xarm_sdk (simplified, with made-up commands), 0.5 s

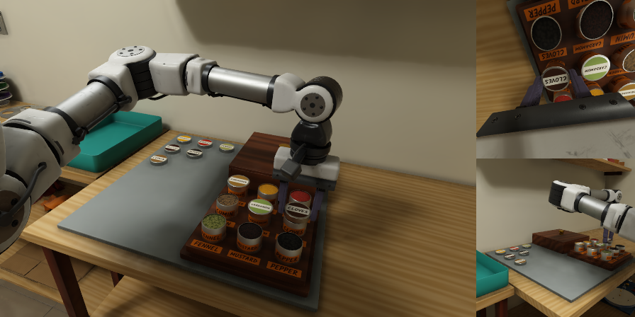R 566 -351 952, 0 0 -100, -1 100 0, 52. Base. Camera 104 -367 1302, 84 26 -48, 32 -94 5
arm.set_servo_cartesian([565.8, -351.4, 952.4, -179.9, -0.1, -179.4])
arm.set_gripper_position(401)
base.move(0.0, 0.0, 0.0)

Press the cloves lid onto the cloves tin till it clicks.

arm.set_servo_cartesian([566.8, -350.8, 942.8, -179.9, -0.1, -179.4])
arm.set_gripper_position(267)
base.move(-0.1, -0.2, 0.0)
